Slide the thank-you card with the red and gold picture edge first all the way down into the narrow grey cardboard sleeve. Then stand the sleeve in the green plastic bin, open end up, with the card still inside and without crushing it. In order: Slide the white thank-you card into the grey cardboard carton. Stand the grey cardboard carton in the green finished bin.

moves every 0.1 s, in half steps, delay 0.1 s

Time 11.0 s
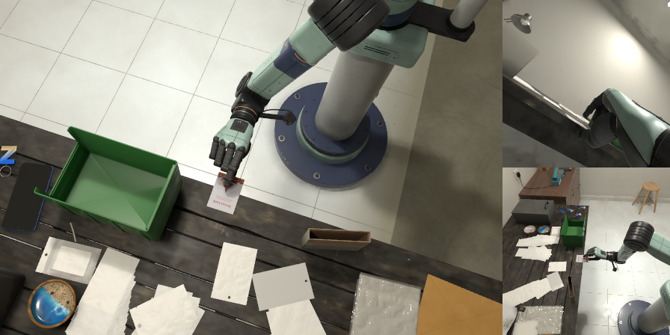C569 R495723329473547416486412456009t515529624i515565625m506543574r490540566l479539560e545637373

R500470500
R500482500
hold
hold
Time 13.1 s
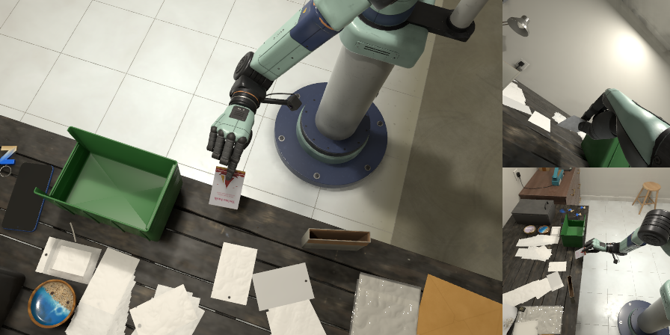C569 R496699325476555420486416447000t515538625i517551626m506543572r490540564l478539558e558613380

R529378445537492493500m500500497r500500497e604382575
R547396443542492493500r500501498l500501498
R562416445544490493500m500500498
R575438448546490494500t500508498
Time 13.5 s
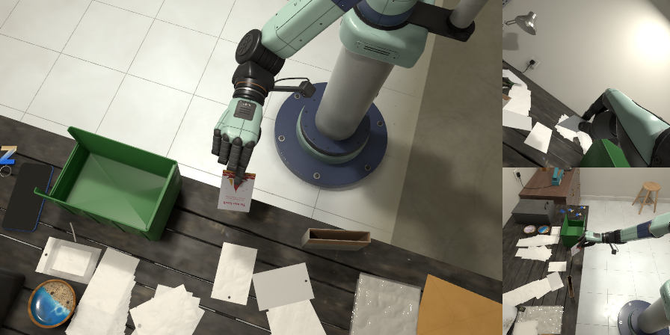C569 R503682316483572433486431429000t515539625i517551626m506543569r490541561l478540556e574596392

R584458450546490493500
R590474450546490493500r500500499e560460551
R595486451546490493500e553472536
R599492450546490494500e548482525
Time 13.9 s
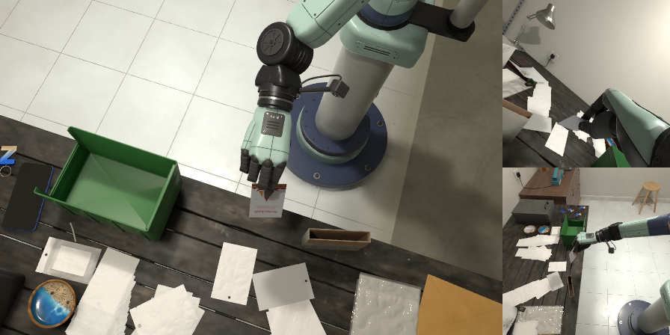C569 R517678308490587452488452413000t515539625i517552626m506543568r490541561l478540555e584588401

R599496452546490494500e544490511
R601498451546490494500e548500496
R599500452546490494500e556512477
R597502452546492493500
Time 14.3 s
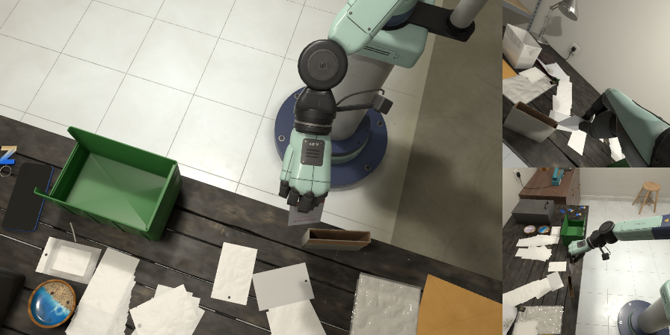C569 R534677301496597476492475403000t515540625i517552626m506543568r490541560l478540555e592587401

R590504456544492493500
R574502465536494495500
R556502475528496497500
R533502485516498498500
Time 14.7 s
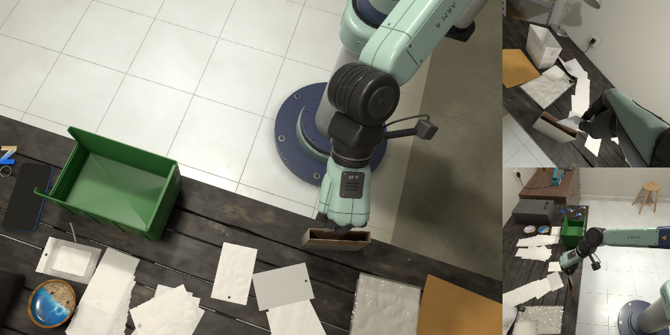C569 R547678296499600497496497400000t514540625i517552626m506543568r490541560l478540555e600592394

hold
hold
hold
hold
R500502500500504502500
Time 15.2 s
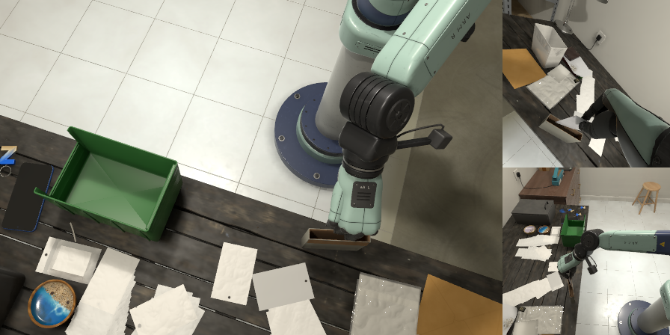C569 R549678295500600500496500400000t514540625i517552626m506543568r490541560l478540555e602593393

R500504500499508504500
R500506500500512506500
R500506500498514507500
R498508500498514507500
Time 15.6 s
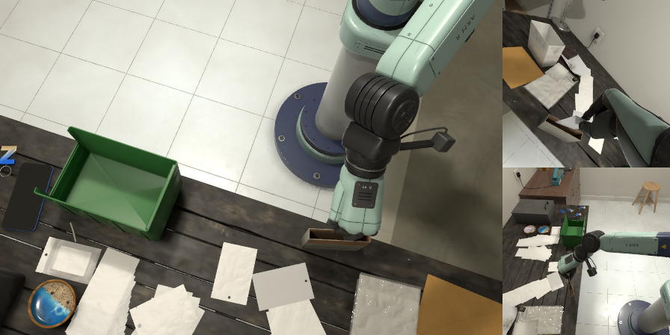C569 R549679295497600500491499400000t514540625i517552626m506543568r490541560l478540555e604593393

R500508500498514509500
R500510500498514509500
R500508500498514509500
R500510500500514508500
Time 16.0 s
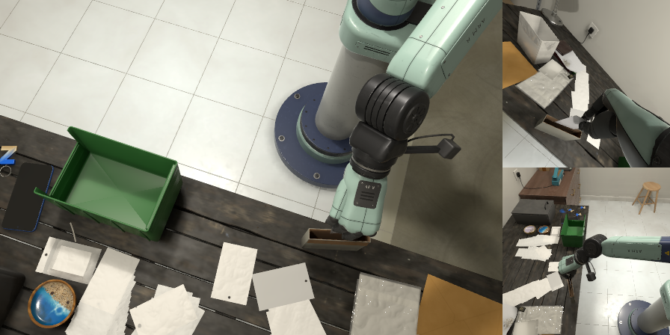C569 R549680295493600499483497401000t515540625i517552626m506543568r490541560l478540555e608594393

R500510500500514506500
R500516500500512506500
R498522500498510507500
R500534500499506504500
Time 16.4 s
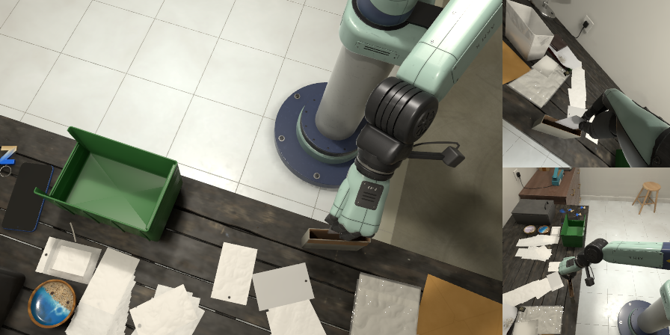C569 R548682295489599499476496403000t515540625i517552626m506543568r490541560l478540555e612596392

R500544500
R500558500
R500566500
R500566500
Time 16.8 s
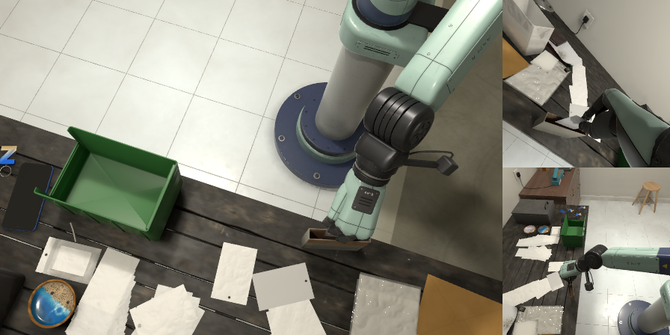C569 R548691295488599499475496403000t515540625i517552626m506543568r490541560l478540555e612598389

R500560500
R500540502
hold
R500506500
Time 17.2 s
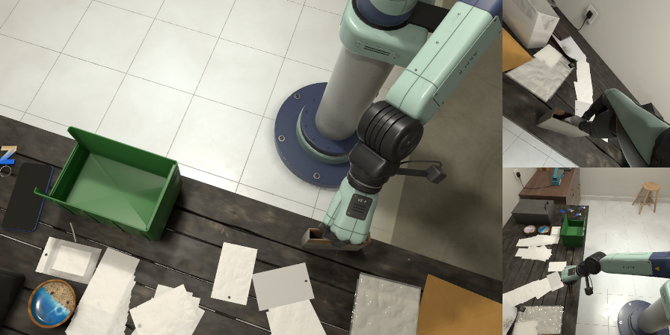C569 R548698295488599499475496403000t515540625i517552626m506543568r490541560l478540555e610599387

hold
hold
R500500500t501505498i501495498
Rt500496499i499505500m500500502r500500502l500500501
Rt500487499i498516500m500500505l500500502
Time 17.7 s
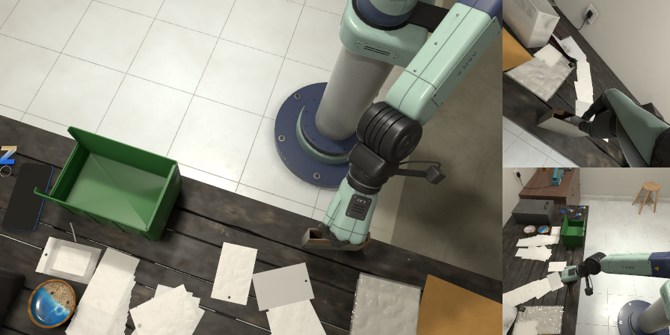C569 R548699295488599499475496403000t515537625i517551625m506543569r490541561l478540556e610599387

Rt500485499i498520500m500500506
Ri498516499r500500502l500500502
Ri499507499m500500501
Rr500500502
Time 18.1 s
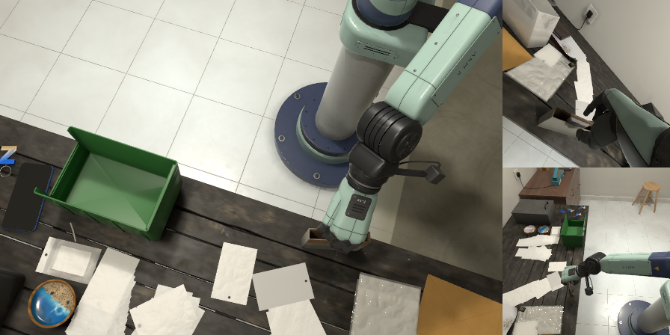C569 R548699295488599499475496403019t515523624i515571626m506543575r490541564l478540558e610599387

Rr500500502
Rl501499501
hold
R500502500
R500506500501496498500
R500510500501492496500
R500510500500490494500
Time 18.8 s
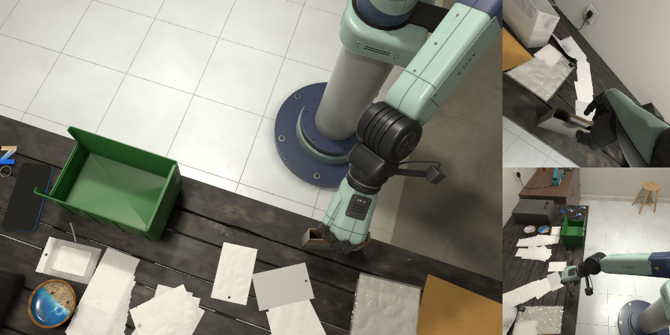C569 R548699295489599499476496403019t515522624i515570625m506543574r490541566l479539559e608599387

R500510500500488494500
R501510498500488494500
R500510498500488494500
R502510500500488494500
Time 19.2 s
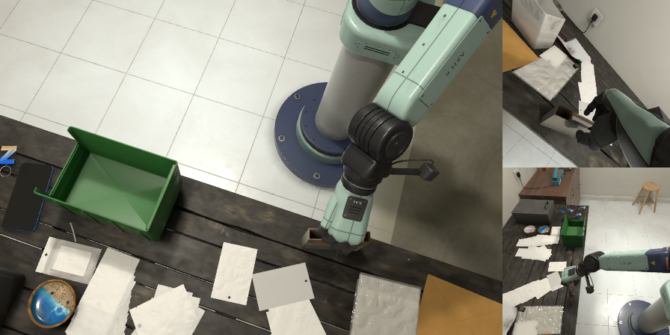C569 R549701295492600499482498402019t515522624i515570625m506543574r490541566l479539559e603598386

R500510500500488494500
R500510500500490494500
R500512500502488493500
R500512500502488493500
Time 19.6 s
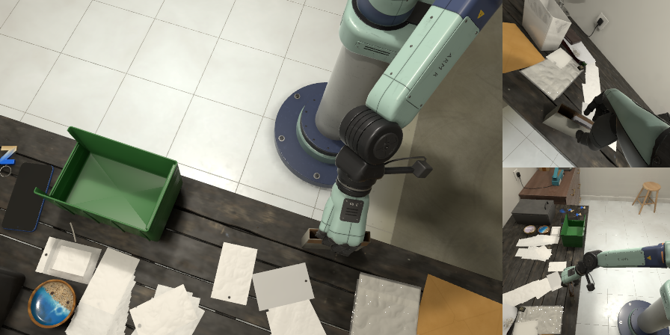C569 R549703295495600499488498401019t515522624i515570625m506543574r490541566l479539559e599598386

R502512500502488493500
R500510500500490494500
R502508500501492496500
R500506500
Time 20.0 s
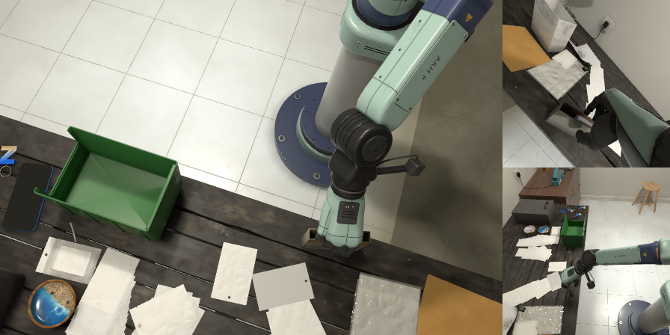C569 R549704295499600500495500400019t515522624i515570625m506543574r491541566l479539559e595599385

hold
hold
hold
Rt500505500i500496500
hold
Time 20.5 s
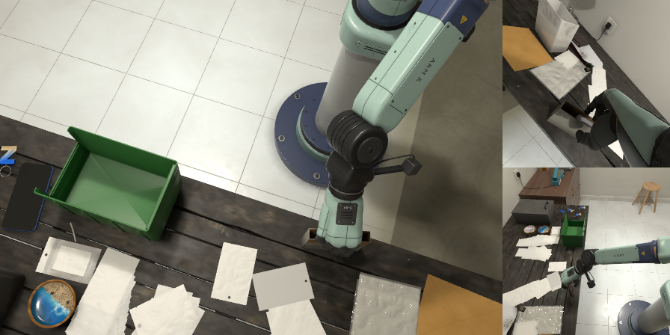C569 R549705295500600500496500400019t515523624i515570625m506543574r490541566l479539559e595599384

Ri500496500
Rt500504500i500495500
hold
Rt500504500i500495500
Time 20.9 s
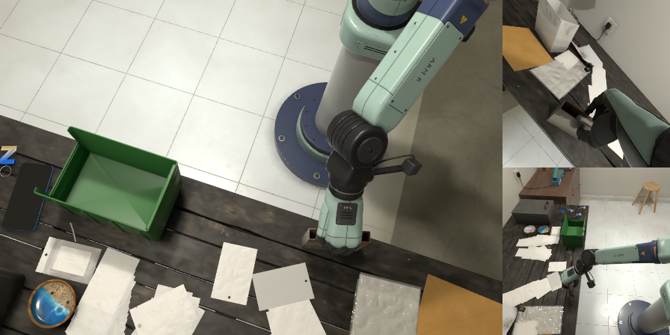C569 R549705295500600500496500400010t515528624i515565625m506543574r490541566l479539559e595599384

Rt500501500i500499500
Rt501503499i501496499m500500499
R500498500m500500497r500500498l500500498
R500482500t500505499i500495499r500500497
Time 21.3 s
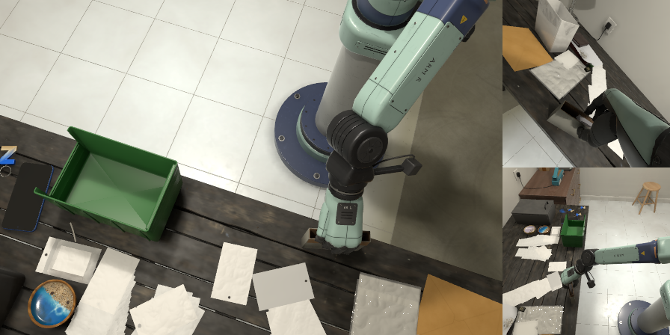C569 R549705295500600500496500400009t515529624i516563625m506543573r491541565l479539559e595599384

R498460500i500495499m500500497l500500497
R494430501498502500500m500500497r499500497
R489406505498504500500r499501498l500501498
R479384507496508501500
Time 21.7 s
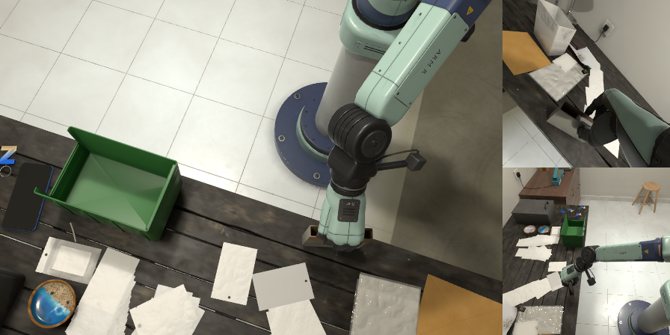C569 R548696295500600499495499400008t515529624i515563626m506544569r490541561l478540556e597596388

R469374508496512501500
R450376513496514501500
R431388520496514501500
R406410526494514501500
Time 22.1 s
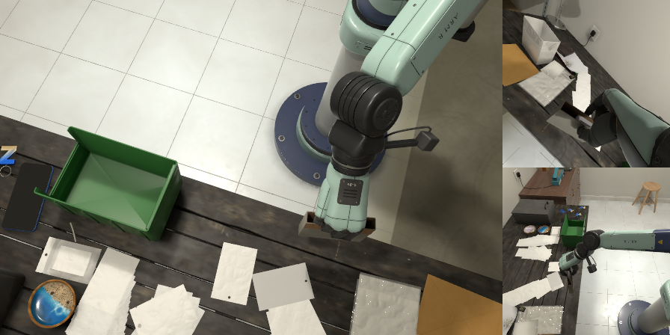C569 R541676297499600497488497401008t515530624i515563626m506543569r490541561l478540555e599592394

R388436531494514501500
R375460534496512499500
R367478536496512499500
R363492537496510501500
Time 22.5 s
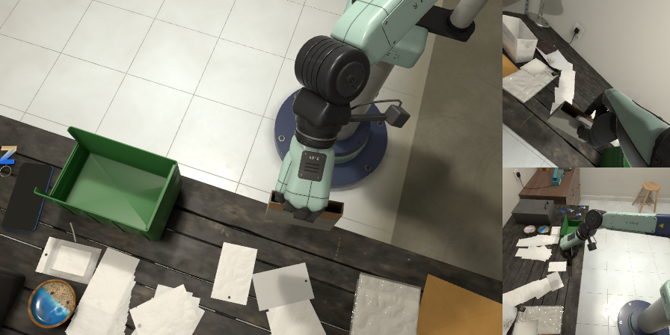C569 R522668302498600494481494402008t515530624i515563626m506543569r490541561l478540555e592591395

R362498535496510501500
R362502535496510501500
R362502535496510501500
R363502537496510501500
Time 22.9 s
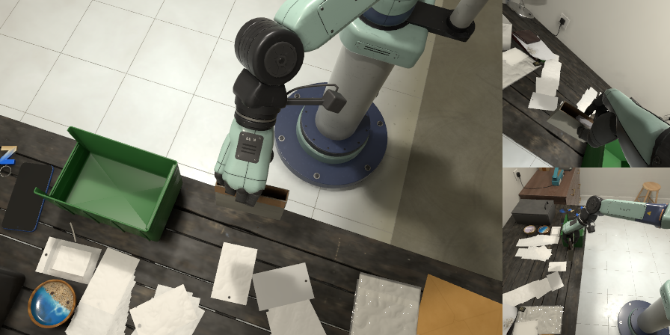C569 R500667307498600492476492403008t515530624i515563626m506543569r490541561l478540555e581595391

R363504537496510501500
R363504537496510501500
R363504537496510501500
R363502537496510501500
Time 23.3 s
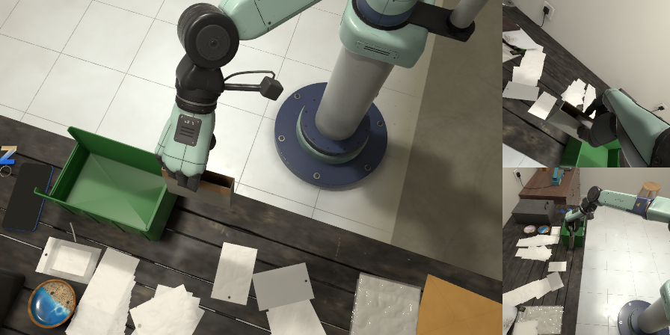C569 R478668313497600491470490405008t515530624i515563626m506543569r490541561l478540555e567600388

R363502537497510503500
R365502537495510503500
R367504536494510501500
R375504534496508501500
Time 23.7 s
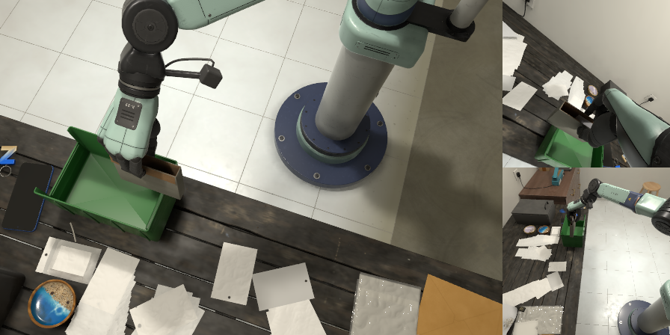C569 R456668319495599489465488407008t515530624i515563626m506543569r490541561l478540555e552609388

R388504531496508501500
R411502525
R435502519498504500500
R461500510
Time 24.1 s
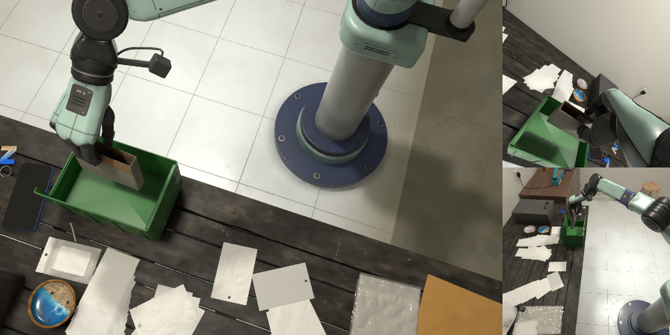C569 R440669323495599488462487408008t515530624i515563626m506543569r490541561l478540555e539618390

R481500505498502500500
hold
hold
hold
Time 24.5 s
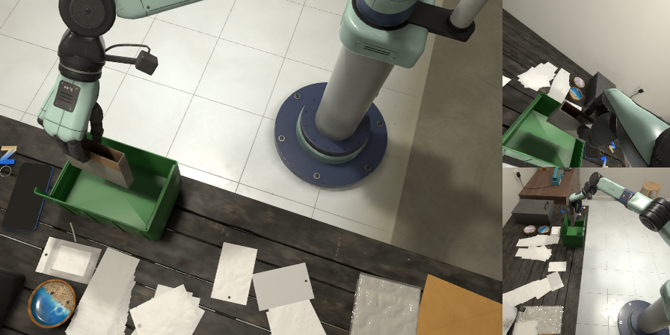C569 R437669324495599487462486409008t515530624i515563626m506543569r490541561l478540555e537619390

hold
R499522496504500499500
R499546494506500499500
R496584491511500495500
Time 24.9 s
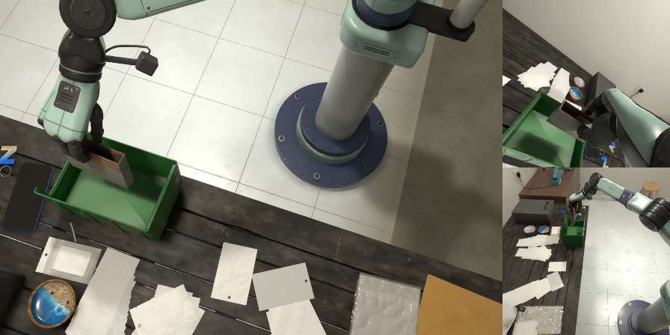C569 R437671324495599488462487409008t515530624i515563626m506543569r490541561l478540555e536620390

R495608489513500495500
R495624487515500494500
R496624491515500494500
R499612494511500495500
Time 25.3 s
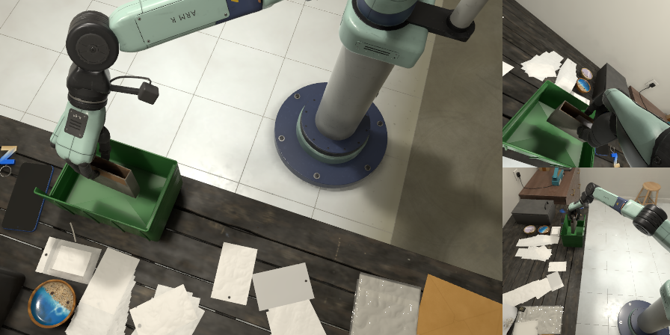C569 R436690322498600496461496408008t515530624i515563626m506543569r490541561l478540555e533630386

R500594498509500496500
R500568498
R500546498
R500526500
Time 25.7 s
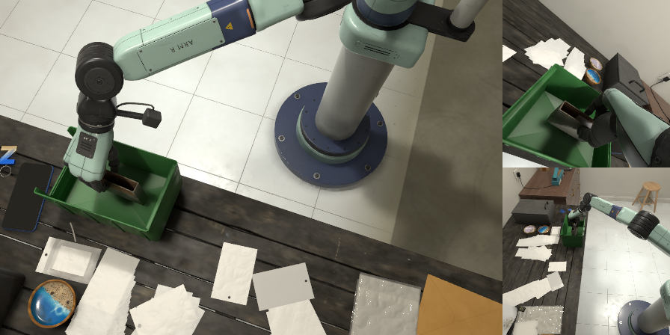C569 R436703322500600500461500408008t515530624i515563626m506543569r490541561l478540555e531636384

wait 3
Rt501503499i500497499
Rt500501500i500499500
Rt500499500i500501500
Rt500497500i500503500
Rt500495500i500505500
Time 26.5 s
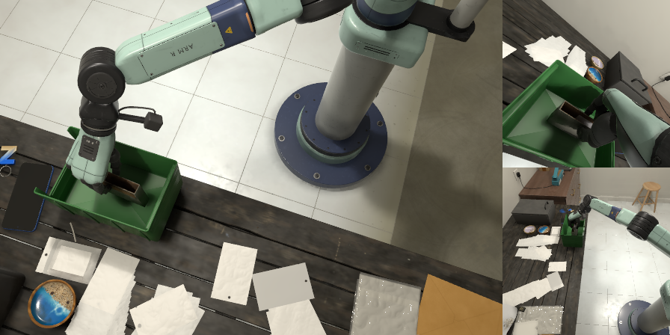C569 R436704322500600500461500408010t515528624i515564626m506543569r490541561l478540555e531636384

Rt500491500i499510500m500500502r500500502l500500502
Rt500494500i499508500r500499503
Ri500504500m500500502r500499503
Rm500500502r500500502l500500502
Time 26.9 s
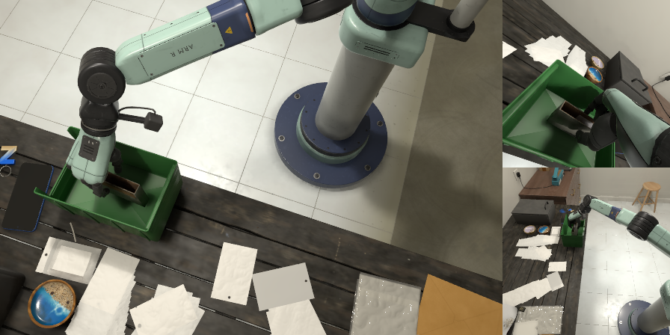C569 R437704322500600500461500408022t514521624i515573626m506543571r490541563l478540557e531636384

Rm500500502r500500502
R500496500m500500502
R500482500m500500502l501499501
R500460500
R500432500497500503500
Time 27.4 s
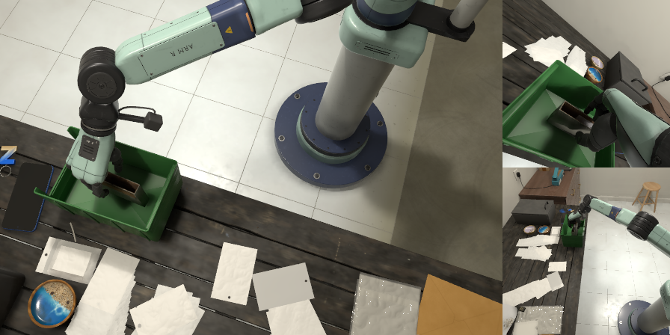C569 R437703322500600500461500408023t514520624i515573626m506543574r490540566l478540559e531636384

R500408502493500504500
R502390510485500506500
R507384521477500508500
R519394549470500512500e547384546
